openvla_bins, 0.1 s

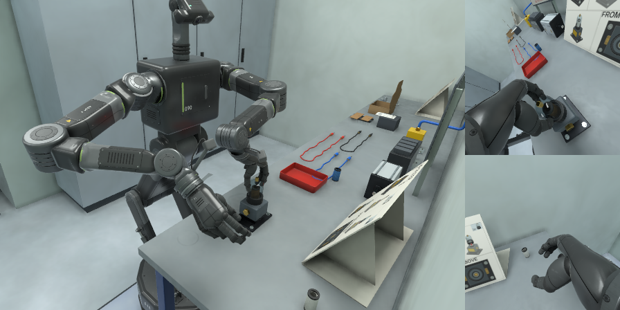R 18 170 694, 66 57 50, 25 46 -85, 48, tips 15 15 124, 24 78 125, 6 78 125, -10 40 66, -22 39 60. L 72 99 957, -6 89 45, -73 27 -63, 40, tips 17 -19 124, 23 -77 126, 5 -72 125, -10 -43 56, -22 -42 50. Base. Camera 1516, 6 -89 -46

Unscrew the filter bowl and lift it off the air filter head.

128 128 128 128 128 128 127 128 128 128 128 128 128 128 128 128 128 128 128 128 128 128 129 128 127 128 129 129 69 126 140 132 129 120 130 128 124 130 128 128 128 128 128 128 128 128 128
